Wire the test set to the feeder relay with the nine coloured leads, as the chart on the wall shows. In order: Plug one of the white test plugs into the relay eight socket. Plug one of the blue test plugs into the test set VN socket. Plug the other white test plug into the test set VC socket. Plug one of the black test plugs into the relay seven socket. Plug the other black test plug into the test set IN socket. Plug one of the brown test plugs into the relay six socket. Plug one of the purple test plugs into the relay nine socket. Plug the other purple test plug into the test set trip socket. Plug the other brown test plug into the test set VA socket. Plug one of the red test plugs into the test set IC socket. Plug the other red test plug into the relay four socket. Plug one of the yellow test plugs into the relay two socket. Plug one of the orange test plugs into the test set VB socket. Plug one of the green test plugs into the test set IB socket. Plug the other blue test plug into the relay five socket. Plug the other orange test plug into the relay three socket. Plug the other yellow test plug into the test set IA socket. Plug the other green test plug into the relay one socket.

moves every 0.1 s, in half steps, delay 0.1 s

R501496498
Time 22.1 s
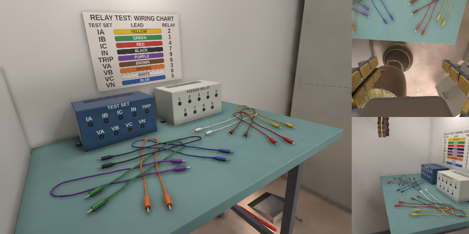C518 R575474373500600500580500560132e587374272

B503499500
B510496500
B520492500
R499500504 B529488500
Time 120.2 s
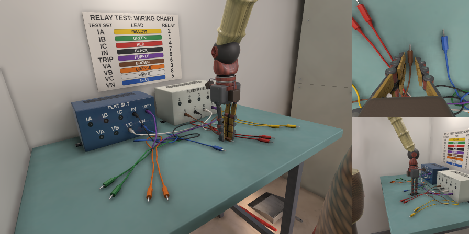C518 R538571406500600500415500447021e557413351

hold
hold
hold
hold
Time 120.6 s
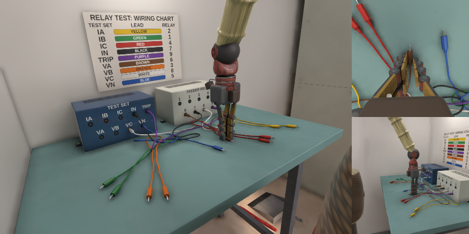C518 R538571406500600500415500447011e557413351

hold
hold
hold
R499470498500498500500
R491442496500492500500
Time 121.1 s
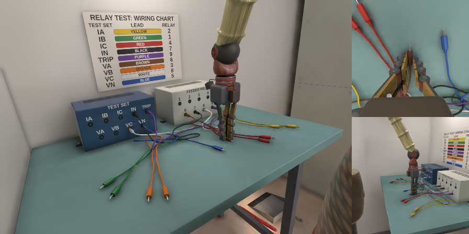C518 R538571406500600500415500447010e557413351

R467410491500474500500
R442402483500452500500
R424412482500434500500
R420434481498422499500
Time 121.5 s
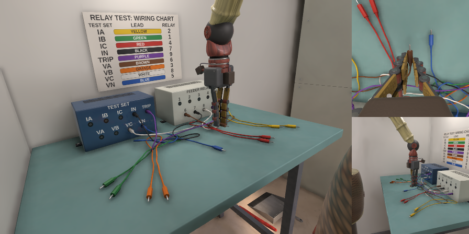C518 R530554405500600501429501430010e557404343

R418452483498418501500
R418462483499416502500
R418468481499416502500
R416470480499416502500
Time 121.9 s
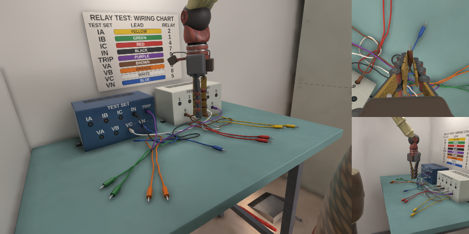C518 R513545401500600501478501402010e551400336

R414474480499416502500
R414478482499418502500
R414484482499418502500
R414488482499416502500
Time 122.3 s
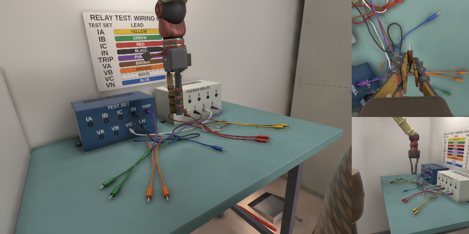C518 R496541398500600500534500406010e544401334

R411490483499416502500
R413492486499416502500
R413496486499418502500
R413500486499418502500
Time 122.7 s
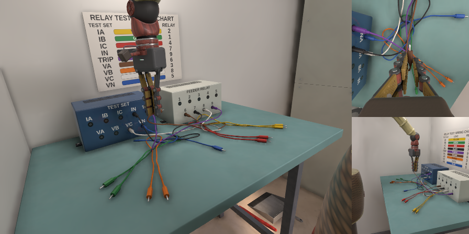C518 R478540395500600500580500441010e535404333

R412506488499416502500
R414512490500416500500
R415518493499416502500
R415522494499418502500
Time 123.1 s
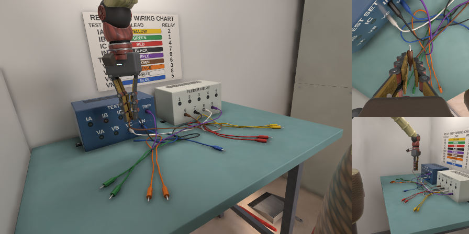C518 R459542393501600499600499494010e525410334

R414538498499420502500
R412552506501428502500
R425566512501448502500
R444568517501470502500
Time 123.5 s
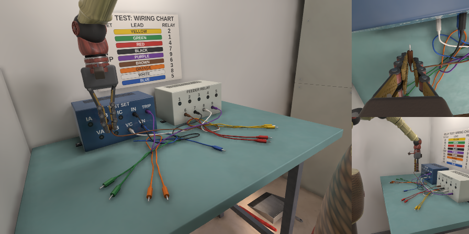C518 R442551393501600499589499545010e513423337

R469554515501486502500
R487536511
R498512506
R504502501499502502500
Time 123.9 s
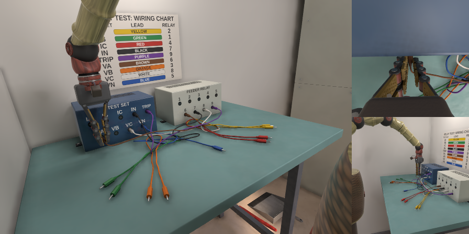C518 R435562396501600500584499554010e506435340

hold
R502498501
hold
R501498502
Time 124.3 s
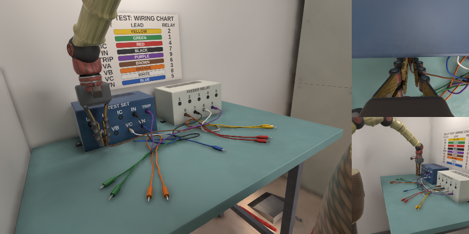C518 R435562396501600499585500553010e506436340

R500496508500498500500
R499496512
R497496512
R497498510
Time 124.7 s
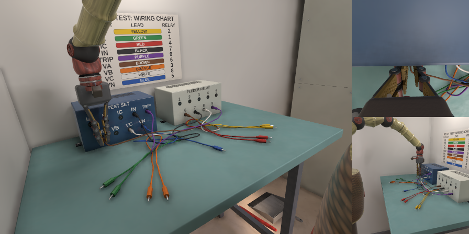C518 R434562398501600499584500554010e505437341

R496496509
R495494511501498502500
R493492513
R490492516503500505500
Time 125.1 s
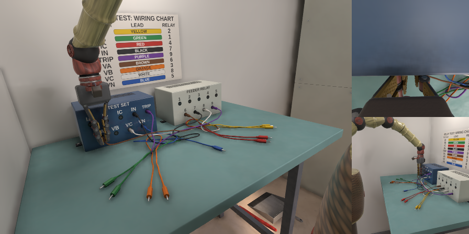C518 R434562400501600499584500554010e505439342

R489490518
R490488516505500505500
R490488516
R490488514
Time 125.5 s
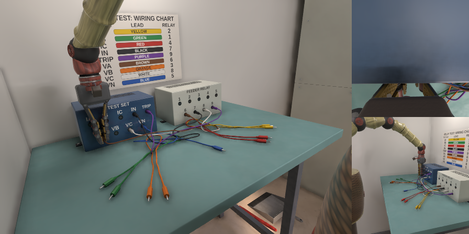C518 R433563402500600499584500554011e504441343

hold
R494488509
R498492501501500502500
R501494496498500499500
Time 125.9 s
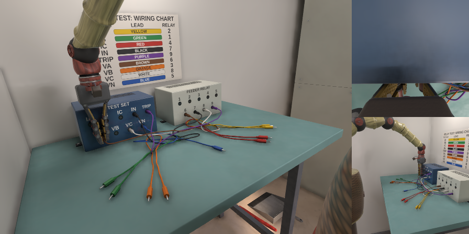C518 R433563402500600500584500554010e504441344

R503494495
R506496493
hold
hold
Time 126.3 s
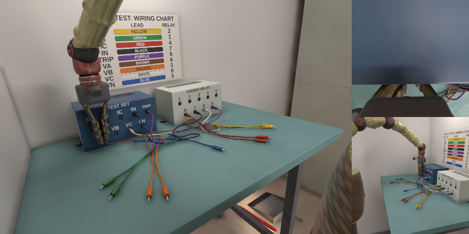C518 R433563402501600499584500554010e504440343

hold
R505494497500500500500
hold
hold
hold
R505494497500500500511
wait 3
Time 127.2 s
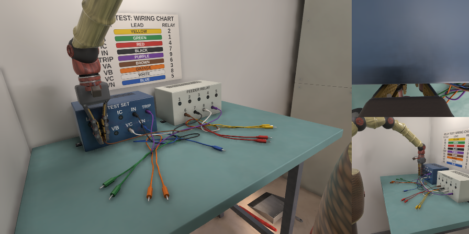C518 R433563402501600499584499554010e504440343

hold
hold
R502498499
hold
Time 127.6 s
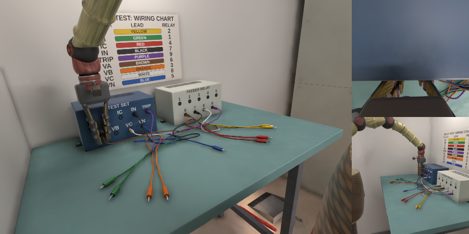C518 R433562401501600499584500554022e504440343

R505488497
R510464492
R522432485500502500520
R545404477500512500500
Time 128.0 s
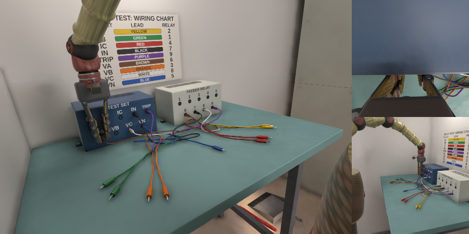C518 R433559400501600499584500554022e505438342

R571394475500526500500
R596406479499546502500
R618432485498560499500
R632456493498572499500
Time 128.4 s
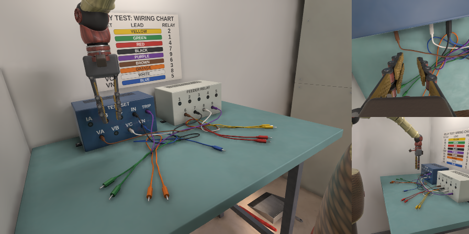C518 R448540396499600500594501534034e516419336

R637476498499578498500
R640492501499582498500
R640502503499582498500
R641508507498582499500
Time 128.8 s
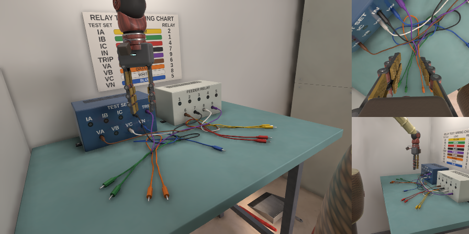C518 R474536395499600499598501482042e532405333

R641514507500580500500
R640520509501580498500
R638524509501580498500
R636528510499580498500
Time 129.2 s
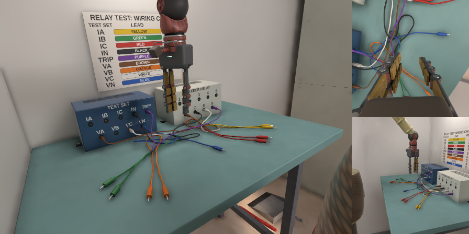C518 R502540397498600500574501432042e545399332

R636532510499580498500
R633536512499580498500
R633536514501580498500
R633538514501580496500
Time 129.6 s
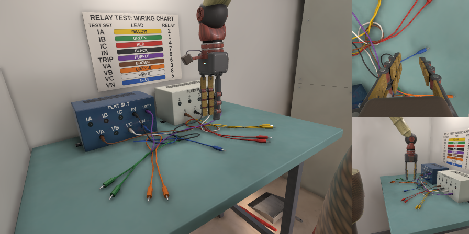C518 R528547399498600499527500404042e557398334

R633542512501574496500
R631544513501562498500
R621546511501546498500
R600540511501528498500
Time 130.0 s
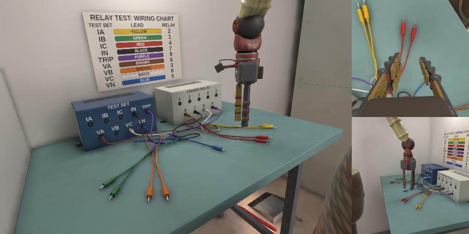C518 R554555401498600500480499402042e568400339

R571532506501514496500
R538516504
R513506499
hold
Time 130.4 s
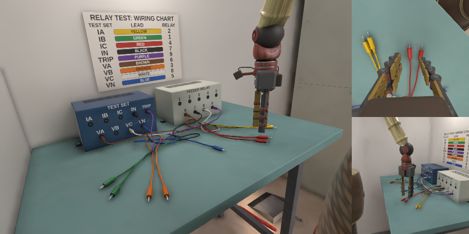C518 R567561402499600500470500405042e574404344

hold
hold
R498520499500500500473
R498540501
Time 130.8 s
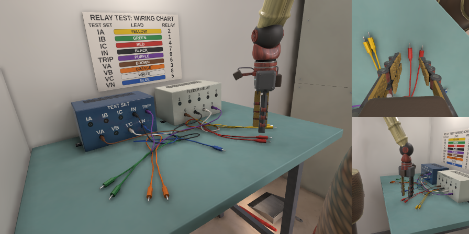C518 R567561403500600500470500404042e574404344

R496546499
R498530499
R499518496
R502510494502498501500
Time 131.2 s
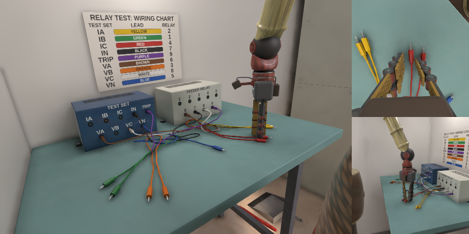C518 R567570403500600499470499404024e574409349

R501502498
hold
hold
hold
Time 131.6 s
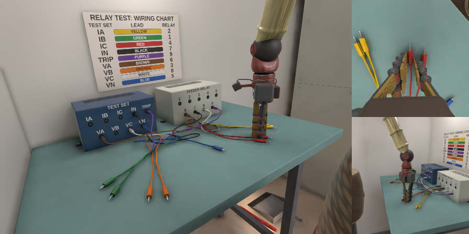C518 R567571403500600500471500404015e574410350

R501500498500500500493
R501500498500500500493
R501500498500500500493
hold
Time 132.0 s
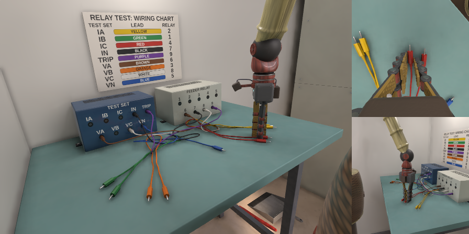C518 R567571403500600500471500404015e573410350

hold
hold
hold
R499500496500500500494
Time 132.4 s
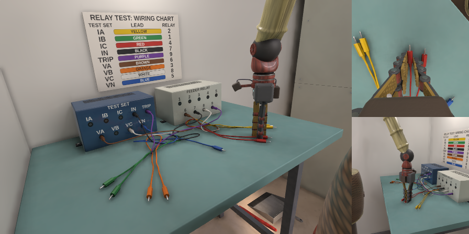C518 R567571403500600500471500404012e573410350

R499500496500500500494
R499500496500500500494
hold
hold
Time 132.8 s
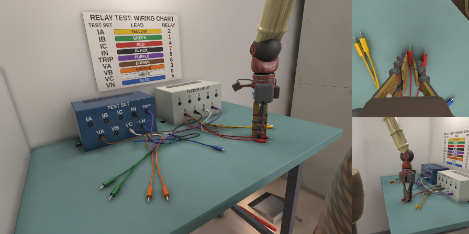C518 R567571403500600500471500404011e573410350

R497474497
R489444495500496500500
R462410496502480501500
R432400491500462500500
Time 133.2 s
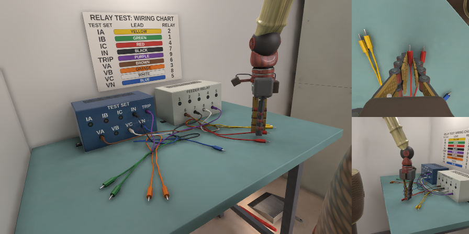C518 R565564403500600500473500404011e573407347

R405408492500442500500
R391426490498428501500
R385444491498418501500
R382452492498416501500
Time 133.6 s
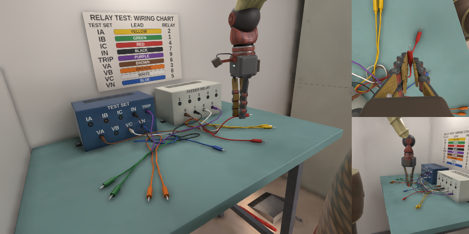C518 R547548402500600501514500401011e567398337

R380460492499414502500
R378464491499414502500
R378470491499416502500
R376476493499416502500
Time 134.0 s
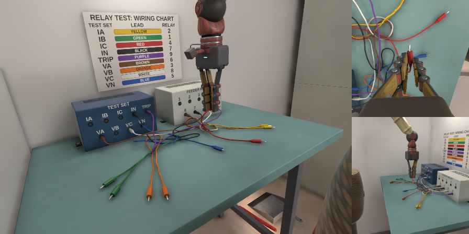C518 R526542401500600500561500420010e557396333

R375482495499416502500
R375484497499416502500
R376486499499416502500
R376492499498416501500
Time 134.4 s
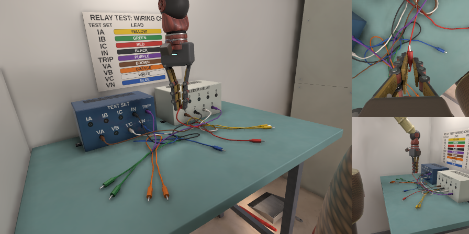C518 R498538400501600500596499473010e546399333

R376498501499416502500
R377504503499418502500
R374514509499426502500
R376524516499438502500
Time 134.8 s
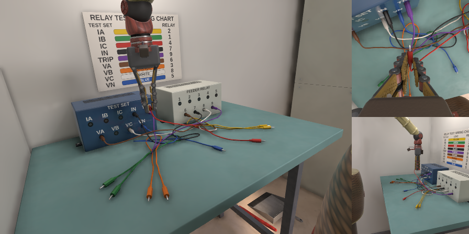C518 R473538401501600499595499530010e532407336

R397536521499460504500
R428540525501480504500
R462532521
R484520514
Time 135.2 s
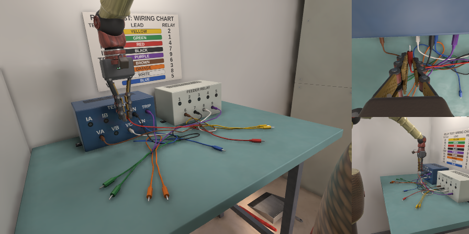C518 R453546406501600499585500553010e519420342

R498506506
hold
hold
hold
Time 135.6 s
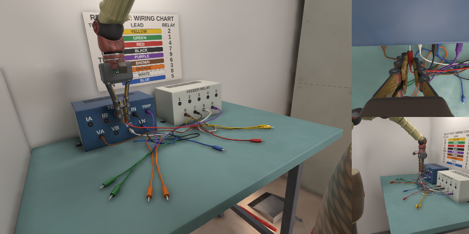C518 R452548407500600500585500552010e517423343

R502498501
hold
hold
R506496502
hold
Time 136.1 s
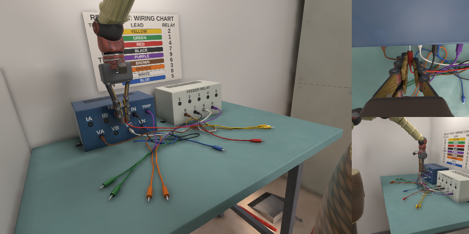C518 R452548407500600500585500552010e517424343

hold
hold
R501496504500498500500
R497498510498496499500
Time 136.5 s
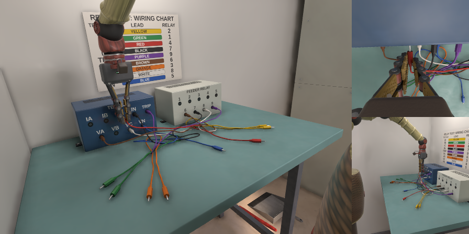C518 R452548407500600500585500552010e517424343

R497498512
R497498510
R496494509
R496494509502500501500
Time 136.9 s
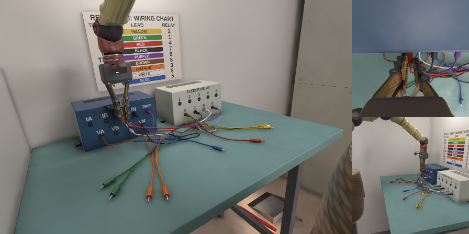C518 R451548409501600498584500554010e517426345

R495494513
R492492516503500503500
R491492518
R491490518505500505500
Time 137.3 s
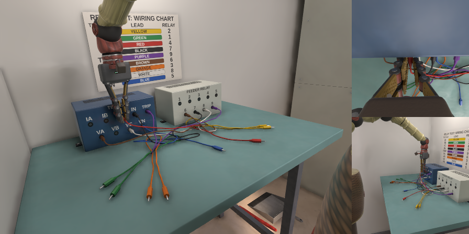C518 R450549411501600499584500554010e516428346

R491490520
R489490520507500506500
hold
hold
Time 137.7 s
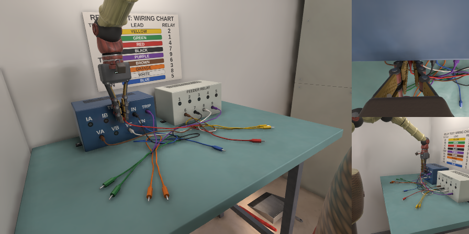C518 R449549412500600499584500554010e515429347

R498490508502500501500
R502492501500500500500
R505494497498500499500
R505494495
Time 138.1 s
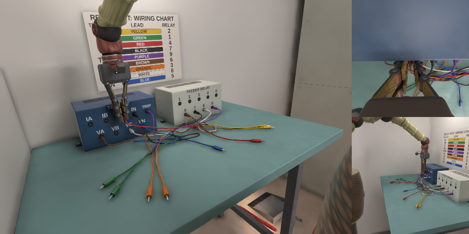C518 R449549412501600499584500554010e515429347

R507494496
hold
hold
R505494497
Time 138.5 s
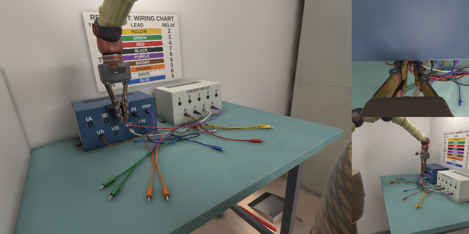C518 R449549412501600498584500554010e516428346

hold
hold
hold
R505494497500500500511
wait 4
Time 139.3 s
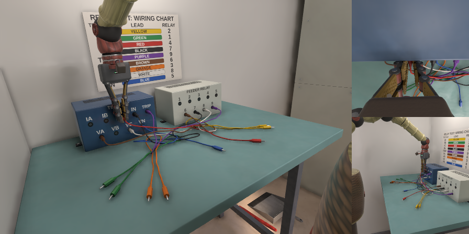C518 R449549412501600498584500554012e516428346

R502498499
R504494499
R510478492
R528460487500504500520
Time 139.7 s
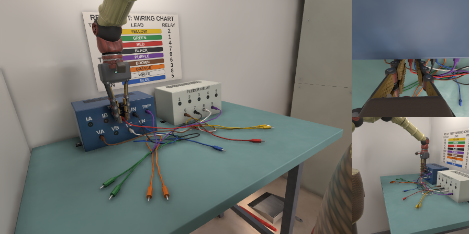C518 R449548412501600498584500554022e516428346

R559450480500510500500
R590456478500524500500
R609472479500544500500
R614488482500562500500
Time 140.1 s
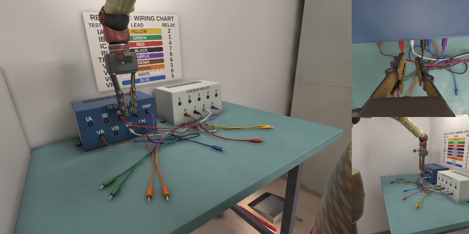C518 R459541408500600499588500547022e523417342

R609502485500572500500
R604508488499576498500
R600510489499576498500
R600510489501576498500
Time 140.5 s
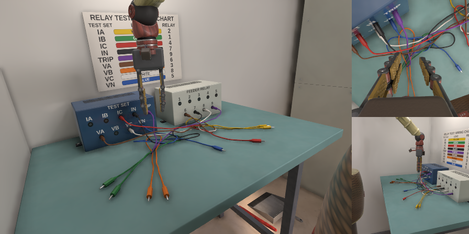C518 R481540405499600499600501503042e535408339

R602514489500576500500
R602514489500578500500
R601518491501578498500
R600518491501576498500
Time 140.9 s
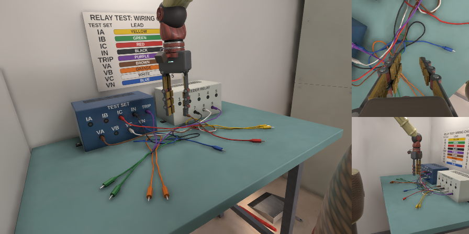C518 R500544403499600499587501451042e545403337

R600522491499576498500
R600520491501576498500
R600522491501576498500
R600522491501576498500
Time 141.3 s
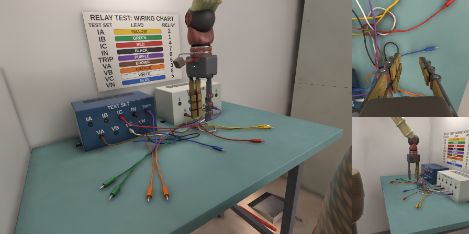C518 R520548401499600500550500414042e553401337

R600526491501576498500
R600528491501574498500
R606530490501570498500
R605532492501558498500
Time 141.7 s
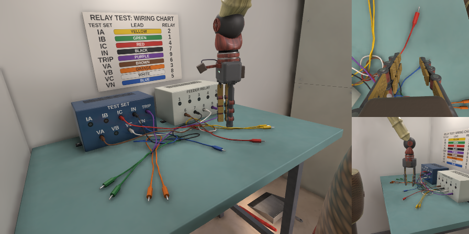C518 R540554399499600500500500400042e562400338

R591530491501538498500
R566526492501518498500
R534514496
R511506497
